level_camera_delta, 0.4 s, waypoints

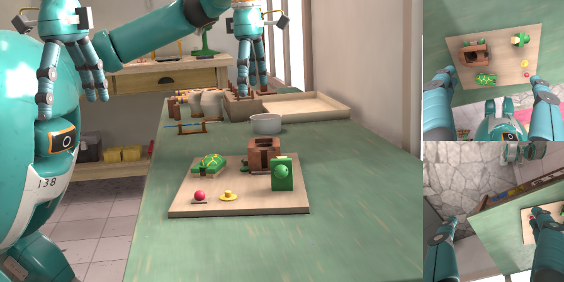R -215 102 769, 0 100 0, 28 0 96, 126, tips 0 -75 146, 12 74 147, -12 74 147. L 70 132 1046, 0 100 0, -28 0 -96, 126, tips 0 75 145, 12 -74 147, -12 -74 147. Base. Camera 1122, -2 23 97, 100 8 0

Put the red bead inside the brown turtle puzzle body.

R500500500 L469534464503495500472t500484500i500519500m500519500 B500500500
